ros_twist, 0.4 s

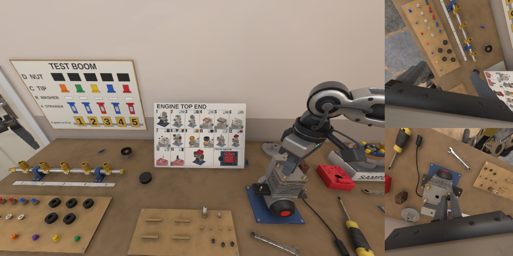R 358 -323 217, 1 0 -100, -38 92 0, 9. L 410 361 312, 27 11 -96, 66 -75 10, 110. Base. Camera 128 -14 539, 82 -13 -55, -16 -99 0

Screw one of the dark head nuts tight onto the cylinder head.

right_twist: {linear: {x: -0.001, y: 0.002, z: -0.007}, angular: {x: 0.00, y: 0.00, z: 0.00}}
right_gripper: {position: 0.000}
left_twist: {linear: {x: 0.000, y: 0.000, z: 0.000}, angular: {x: 0.00, y: 0.00, z: 0.00}}
left_gripper: {position: 0.110}
cmd_vel: {linear: {x: 0.000, y: 0.000}, angular: {z: 0.000}}
